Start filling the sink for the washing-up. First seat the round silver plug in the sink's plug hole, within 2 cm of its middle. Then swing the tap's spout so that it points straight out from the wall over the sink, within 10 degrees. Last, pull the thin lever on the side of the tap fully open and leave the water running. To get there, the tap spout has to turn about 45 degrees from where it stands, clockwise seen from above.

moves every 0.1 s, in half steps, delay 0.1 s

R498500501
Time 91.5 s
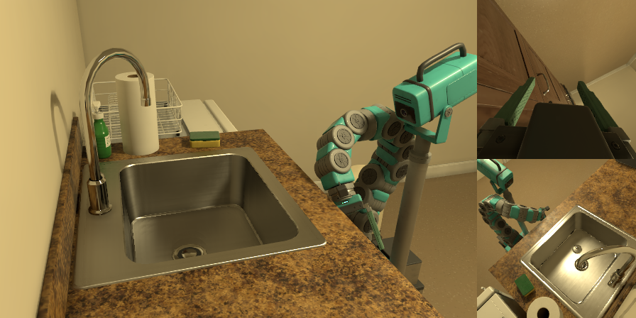C525 R584672470530573439590456491080e609611550

R498494501
R498478501e500482500
R498464501e500466500
R498460501e499460498
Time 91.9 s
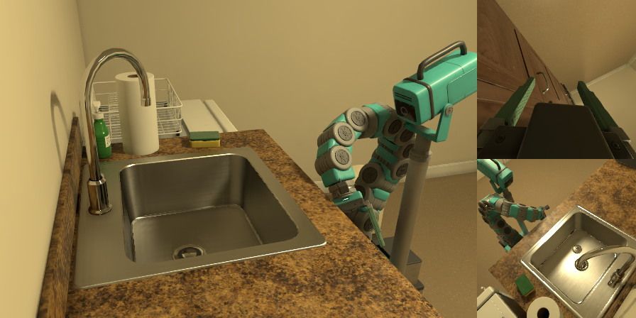C525 R583669469529573439590457491080e609609550

R498464501e499462498
R499476503e498470501
hold
hold
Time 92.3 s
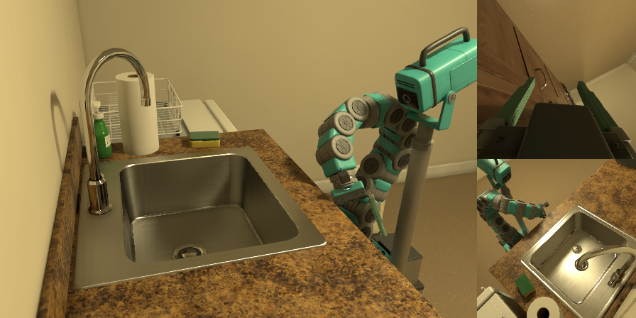C525 R584663470530573439590456491080e609601550

hold
hold
hold
R503482507498492510500
R509464516497484519500
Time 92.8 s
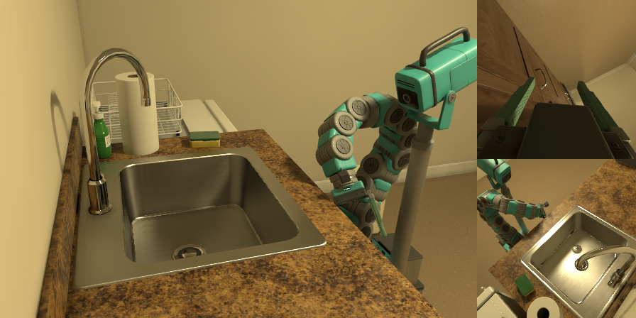C525 R584663470530573439590457491080e609601550

R510454519497480523500
R509452520495478524496
R504450520494476526500
R500450520496476528495
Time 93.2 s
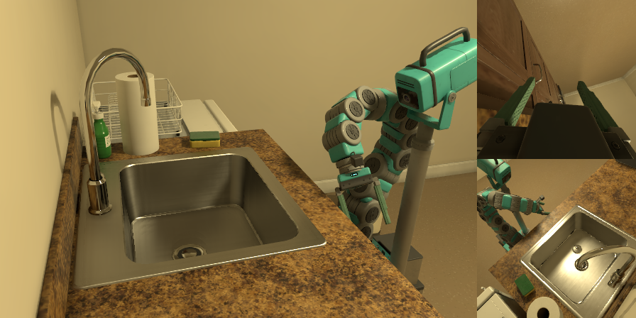C525 R586653473525576440596473506080e614599554

R496450517496478528500
R491452515496478526494
R487454514496478526500
R483454511496478526500
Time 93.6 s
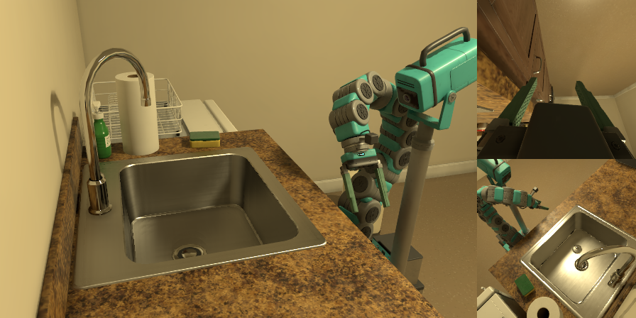C525 R585642477519579442597494523073e616596558

R479456511496476528500
R474460511496476528500
R471462508498476527500
R467464505498476527496
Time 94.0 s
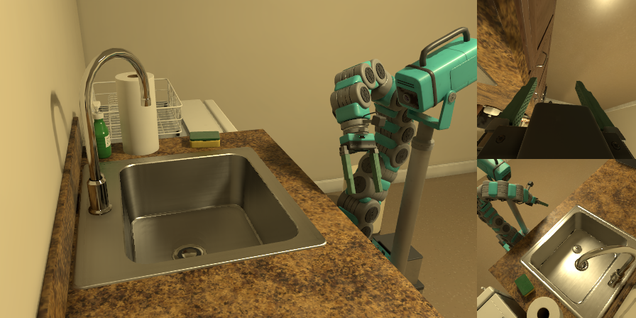C525 R581632480512581442590515540073e614593561

R460464504496476526500
R458468504497478525494
R455472502498476527500
R452474500498476527500
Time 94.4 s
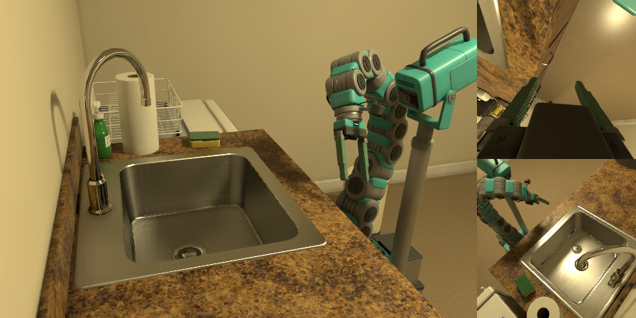C525 R573625481506582443577533555067e608589561

R450478499498476527500
R447480498498474527500
R445484497499474524500
R442488496501476523496
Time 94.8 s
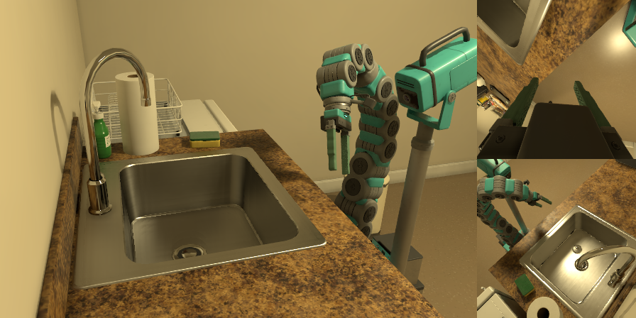C525 R562619481500582442556548568067e600587561

R441490494500476526500
R440492493500474526494
R440496493501472523500
R439500493501474523500
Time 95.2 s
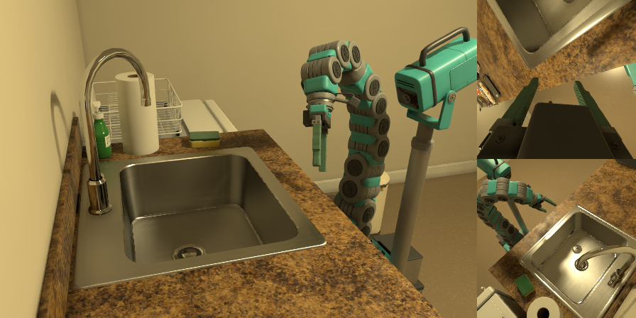C525 R550617479496582442532556577066e590586558

R439502493501474523500
R440504491501474523500
R440508491501472523500
R440510493501472523496
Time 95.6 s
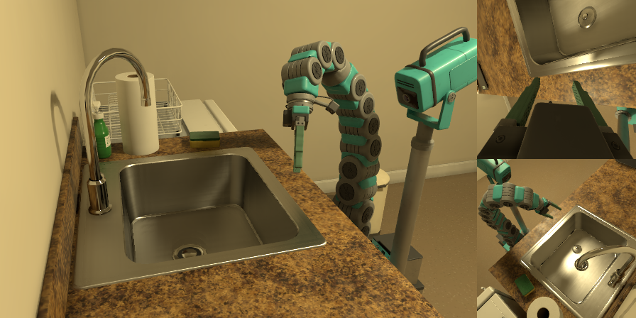C525 R536617477494582443505558582061e579586555

R440514491503474523500
R441516490502472521494
R444518491500472522500
R447520492501472523500
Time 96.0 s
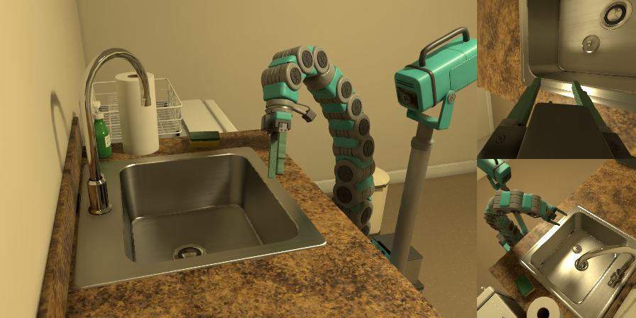C525 R523621474494582443477555581055e568588551

R449522491503472523500
R449526491503472523497
R453530492502472521500
R458532494504472520500
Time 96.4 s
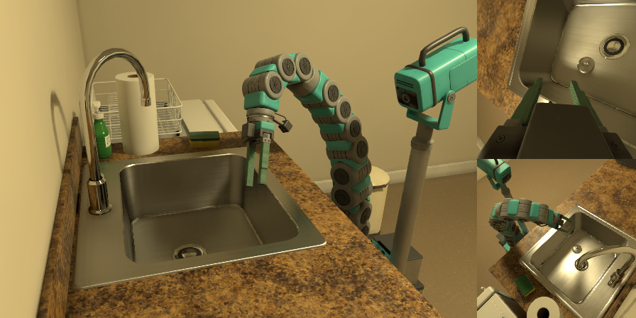C525 R511626472493582443451547573052e559591548

R461534495505472522500
R464536496503472523497
R466538497503472523500
R469538498505474522500
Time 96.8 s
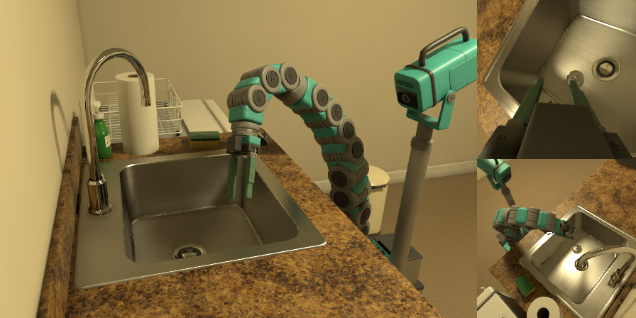C525 R502634470493582444429536561049e552594546

R475542497507474521500
R478546499507472521497
R479546502505472522500
R484546503505474522500e484518509
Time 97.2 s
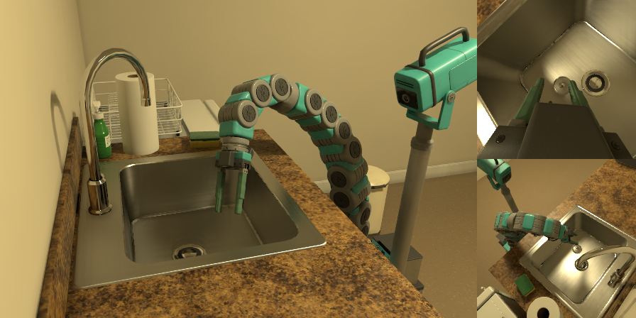C525 R495644469491584446413520545046e547597545

R488542503506476519500
R493538503507480517500
R496530506506484515500
R497520503503488512500
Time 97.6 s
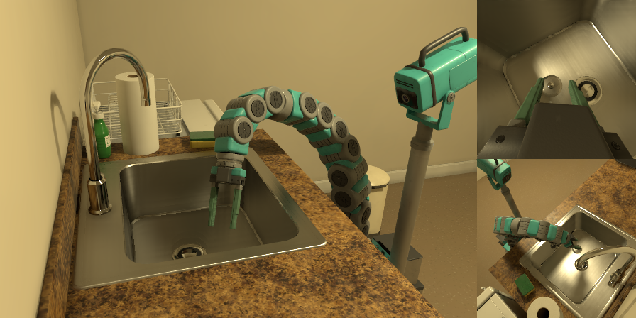C525 R492654469489585448404505528046e545601546

R497510503
R502502504
hold
hold
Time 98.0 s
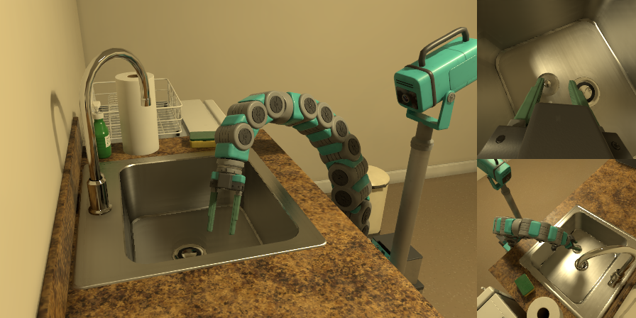C525 R491657469488585448403500523046e545602547

hold
hold
hold
R502496504
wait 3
R507518497
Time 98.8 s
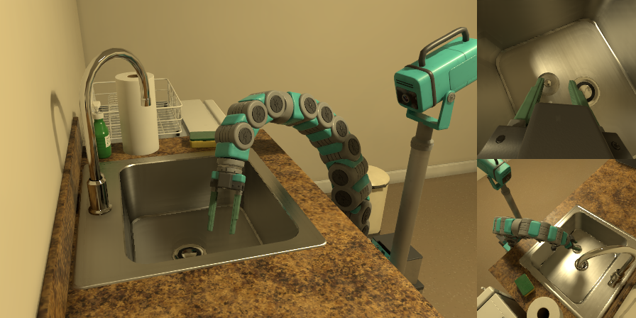C525 R492657469488585448403500523046e545602547

R512538493
R513550490
R514554487500500500500
R515554489
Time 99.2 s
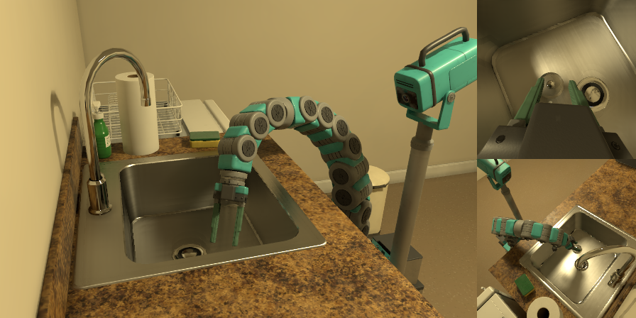C525 R494667467488585449403500523046e545604547

R508542494500500500460
R506532500500500500460
R502518499498500501460
R503508501500500500460
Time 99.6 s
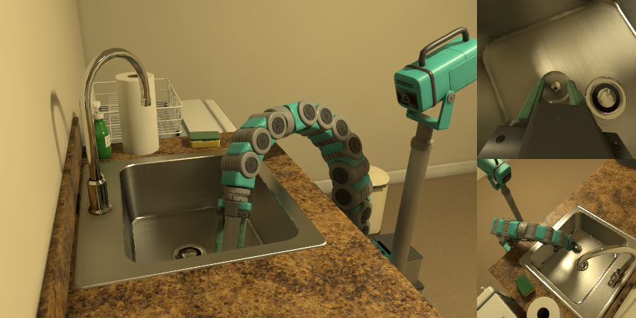C525 R496676465488585449403500523037e545607546

R503502503500500500467
R503498501
hold
hold
hold
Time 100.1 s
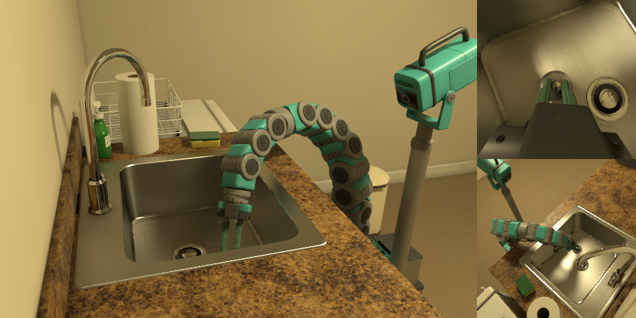C525 R496676465488585448403500523019e545607547

R502480504
R497460503
R482452510500504500500
R463454516500512500500
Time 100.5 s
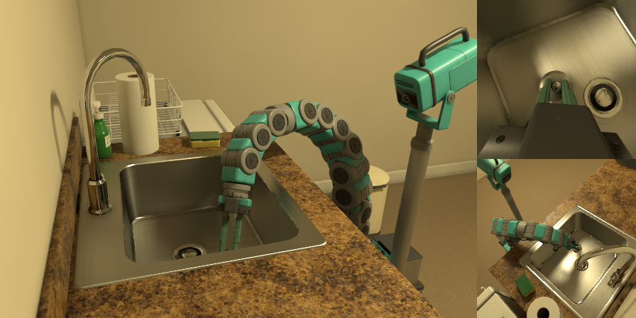C525 R495671466488585449403500523019e545606546

R445472523502522499500
R429486528501530502500
R425496529499534503500
R428502530499532503500
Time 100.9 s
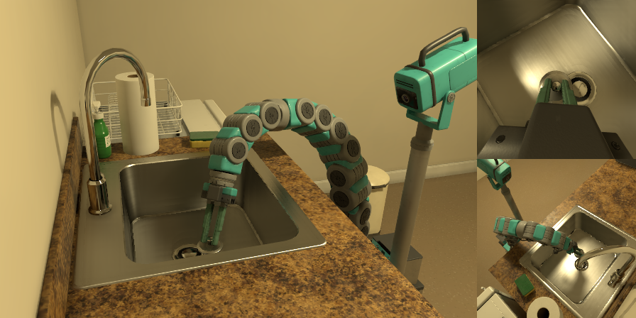C525 R482666471479585452408500540019e543604544

R441516525499526503500
R458530518499518503500
R477536512
R492534506
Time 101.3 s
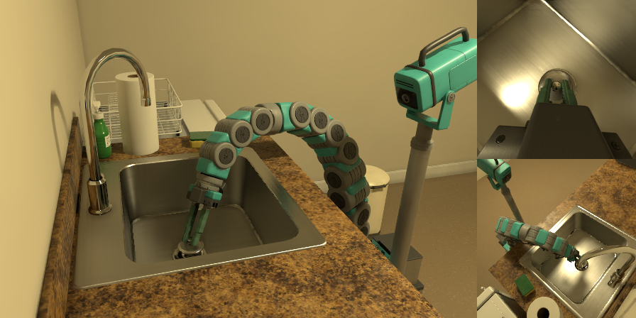C525 R470671475471585456416500555019e540605542

R500526504
R502514504
R501504502
hold
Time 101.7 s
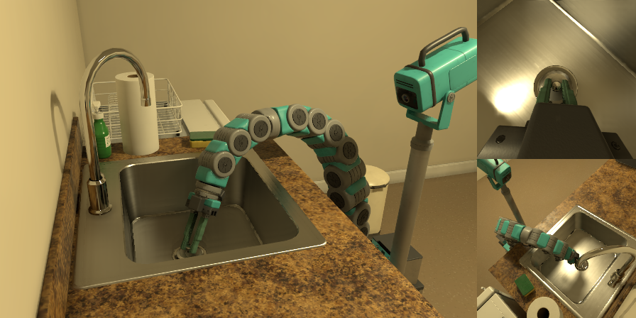C525 R469676475471585456416500555019e538607543

hold
R500500500500500500515
hold
hold
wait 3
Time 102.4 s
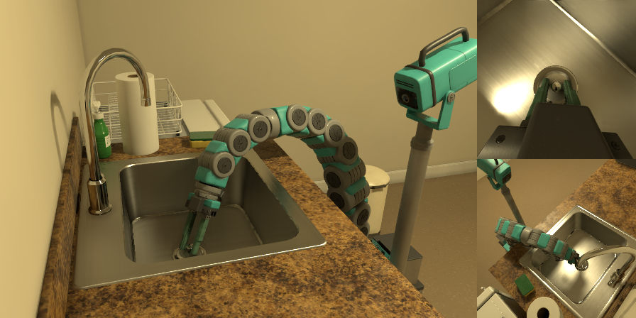C525 R469677475471585456416500555031e538608543

hold
hold
R502486504500500500520
R501466502
R501448502
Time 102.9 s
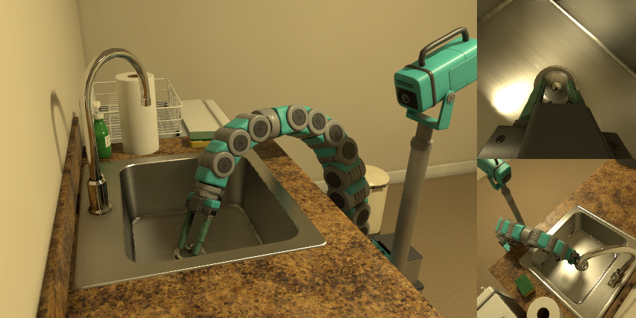C525 R469676475471585456416500555043e538607543

R503440501
R501452502
R501478502
hold
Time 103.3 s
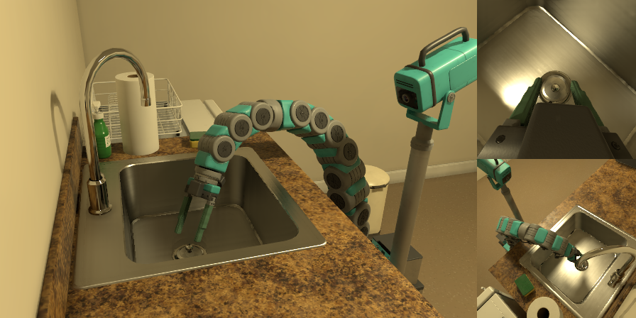C525 R469664475471585456416500555054e540604541

hold
hold
R498492505498502501500
R484466513493508505500
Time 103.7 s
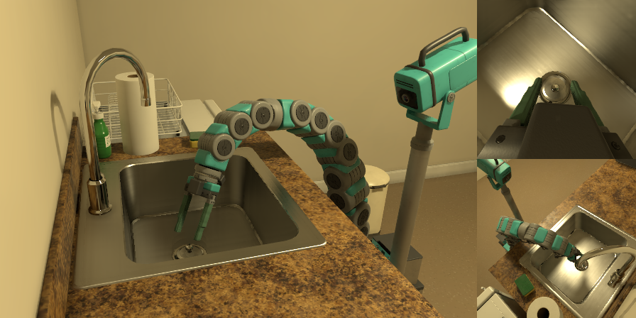C525 R469664475471585456417500555054e540604541

R460420528488518514500
R438370550481530523500
R430324571472538531500
R438288585468542537500e555458529
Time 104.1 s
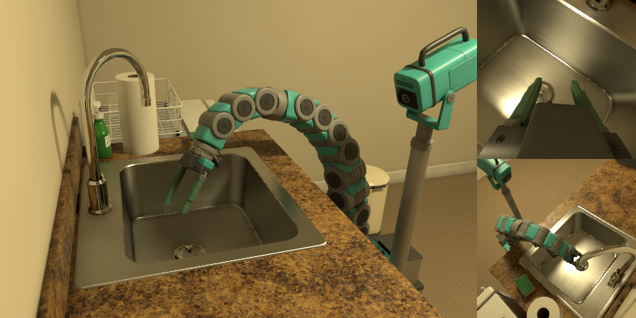C525 R459642483453575454427497569054e543600545

R456272592468542542500e565456520
R481278588468536542500e564462519
R502300577471530538500
R514340559479522533500
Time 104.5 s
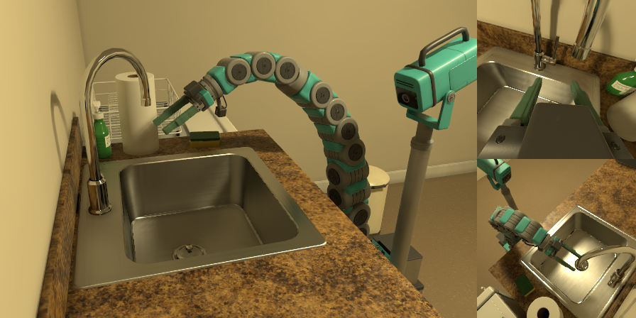C525 R452594502423546457450498587054e555591550

R516394537486514523500
R510450518492506512500
R502486506498502505500
hold
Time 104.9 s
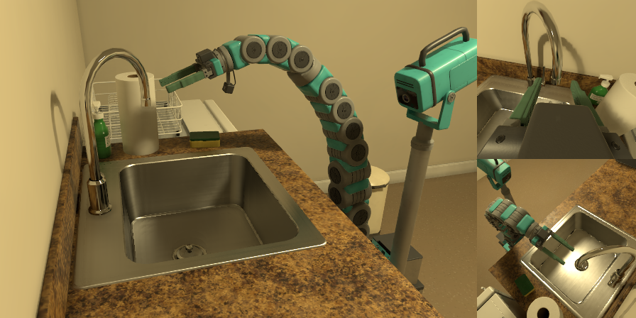C525 R454575508414532460458500591054e562588552

hold
R498500501498500501488
R481502491
R460504482500500500500
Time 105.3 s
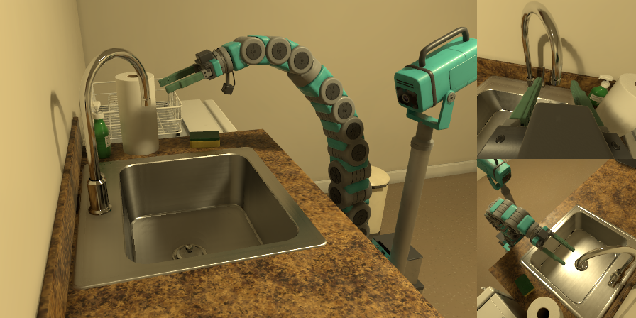C525 R453576508414531460458500591054e563588552

R446510475
R442512475
R455504482499500503473
R470506486
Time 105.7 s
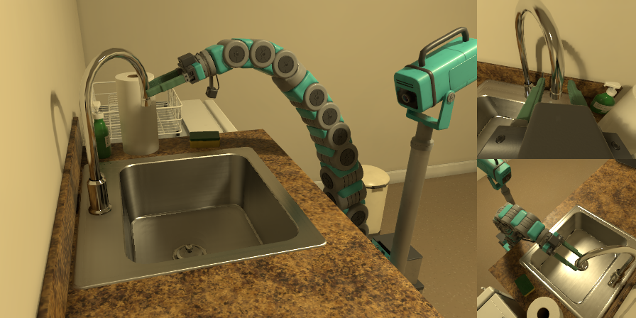C525 R442578502414532460458500591038e551590546

R488498497
hold
hold
hold
R522496486500498500496
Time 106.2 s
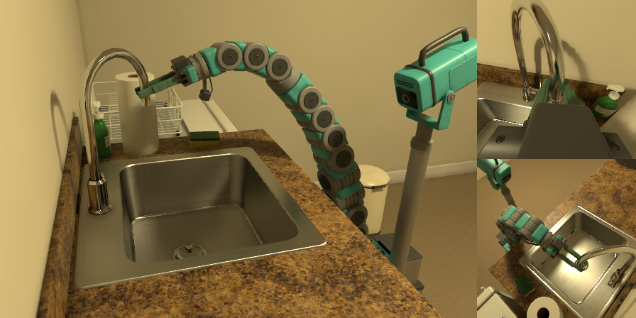C525 R439578501414531460458500591023e547592544

R547496472500496500500
R560496457500494500500
R561498448500492500500
R558498441500492500500
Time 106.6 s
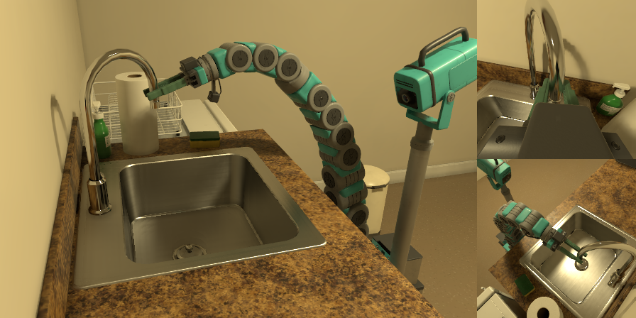C525 R447578496414531458456500590023e555590543

R553498436500490500500
R546500435502490499500
R538500436502492499500
R527500445500494500500
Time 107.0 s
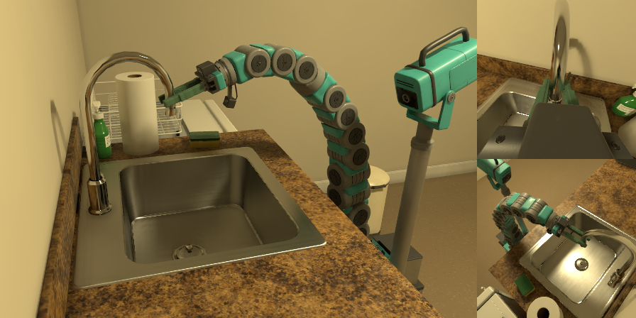C525 R457578484417530454452500588023e563588539

R518500460500494500500
R509498481
hold
R501498502
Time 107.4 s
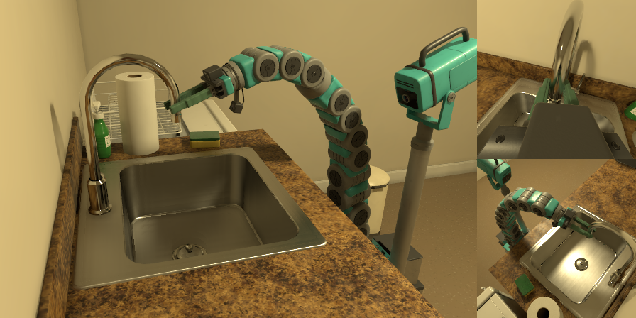C525 R463578472418531451449500586023e564589534

hold
R501498502500500500531
R501500502
hold
R500502504
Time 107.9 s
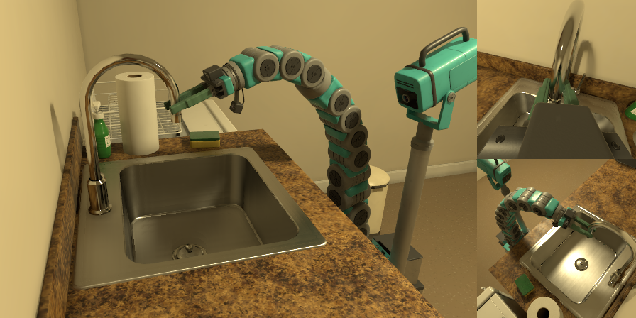C525 R463578472418531451449500586025e564589534

hold
R502498504
hold
hold
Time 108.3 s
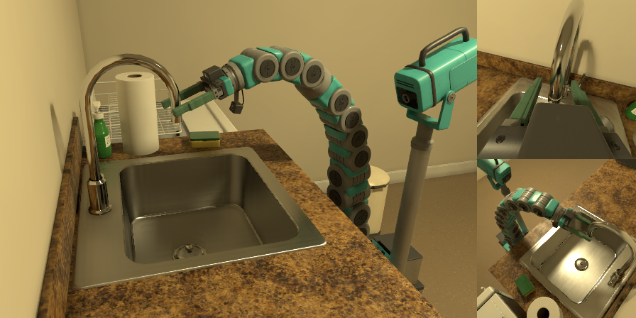C525 R463578472418531451448500586054e565589534

hold
R504520505
R507546506
R505568513
R496574521500500500494
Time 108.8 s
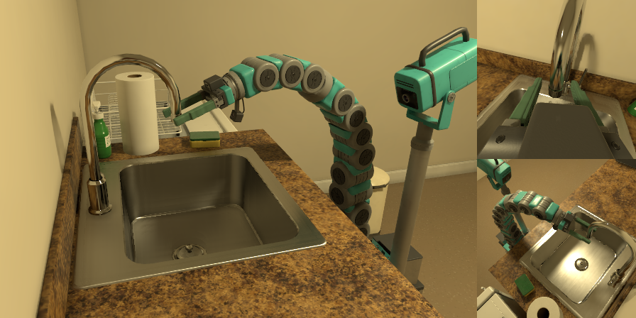C525 R463586473418530451448500586054e567589536

R467558536494510507500
R440534547487520514488
R423516550484522518500
R416508542482520519482
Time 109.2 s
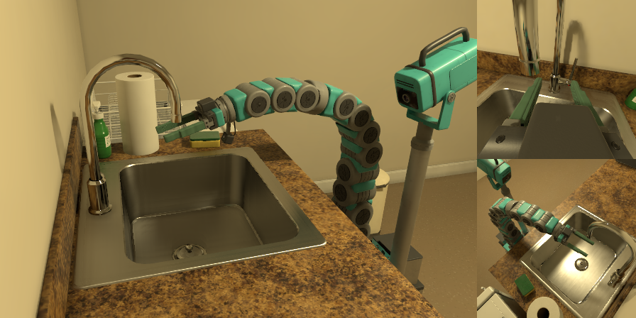C525 R454597481412521457457502590054e570593538

R409504521488514514500
R404506499494506507476
R403510480
R408508472
